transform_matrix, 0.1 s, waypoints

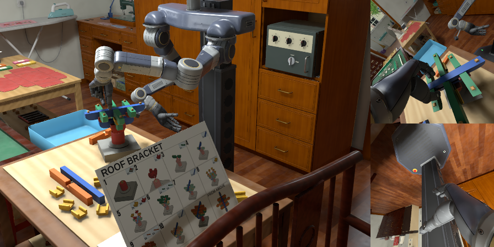R 85 -82 763, -42 90 -13, -31 -27 -91, 96, tips 15 -12 123, 21 106 124, 4 106 125, -13 107 122, -28 104 102. L 549 45 1027, -2 2 -100, 30 95 1, 45, tips 15 -17 124, 24 -77 125, 6 -77 125, -10 -40 66, -21 -39 60. Base. Camera 1363 1392 1606, -62 -68 -40, -73 68 -3
right matrix: 0.855 -0.308 -0.416 0.085 0.340 -0.273 0.900 -0.082 -0.391 -0.911 -0.129 0.763; gripper: 0.096; thumb: 0.015 -0.012 0.123; index: 0.021 0.106 0.124; middle: 0.004 0.106 0.125; ring: -0.013 0.107 0.122; little: -0.028 0.104 0.102
left matrix: -0.954 0.298 -0.024 0.549 0.298 0.954 0.018 0.045 0.028 0.011 -1.000 1.027; gripper: 0.045; thumb: 0.015 -0.017 0.124; index: 0.024 -0.077 0.125; middle: 0.006 -0.077 0.125; ring: -0.010 -0.040 0.066; little: -0.021 -0.039 0.060
base: 0.000 0.000 0.000

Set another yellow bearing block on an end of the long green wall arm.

right matrix: 0.856 -0.306 -0.418 0.085 0.341 -0.274 0.899 -0.082 -0.390 -0.912 -0.130 0.763
left matrix: -0.994 0.101 -0.028 0.564 0.101 0.995 0.013 0.074 0.029 0.010 -1.000 1.056; thumb: 0.015 -0.016 0.124; index: 0.024 -0.076 0.125
